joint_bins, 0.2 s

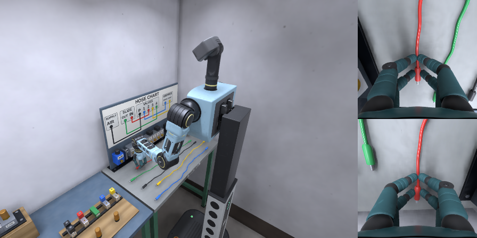R joints 7 13 14 77 13 -85 -16, 427 -391 26, 3 3 -100, 100 -1 3, 0, tips 18 -6 132, 19 9 132, -19 12 130, -19 -11 130. L joints 8 2 -14 81 6 -84 9, 444 160 25, 5 -5 -100, -100 7 -5, 0, tips 19 7 132, 19 -8 132, -19 -11 131, -19 12 131. Torso joints 926. Base. Camera -306 810 892, 50 -74 -45, -82 -58 4

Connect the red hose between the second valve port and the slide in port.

89 119 117 189 118 142 119 0 128 128 128 128 128 128 128 128 128 128 128 128 96 144 118 173 126 153 110 0 128 128 128 128 128 128 128 128 128 128 128 128 128 128 128 128
